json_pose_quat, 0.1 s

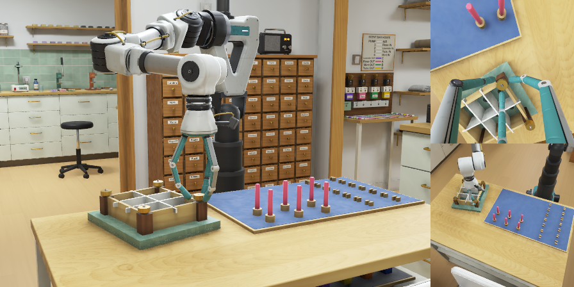R 539 -501 843, 0 0 -100, 50 -86 0, 37, tips 0 -25 199, 21 12 199, -22 12 199. Base. Camera 1464 -1134 1145, -80 58 -16, 59 81 0
{"arm": {"position": [0.539, -0.501, 0.843], "rotation": [0.001, -0.965, -0.262, 0.001], "gripper": 0.037, "thumb": [0.000, -0.025, 0.199], "index": [0.021, 0.012, 0.199], "middle": [-0.022, 0.012, 0.199]}, "base": [0.000, 0.000, 0.000]}

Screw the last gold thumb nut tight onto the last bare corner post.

{"arm": {"rotation": [0.001, -0.845, -0.534, 0.001], "index": [0.022, 0.012, 0.199]}}
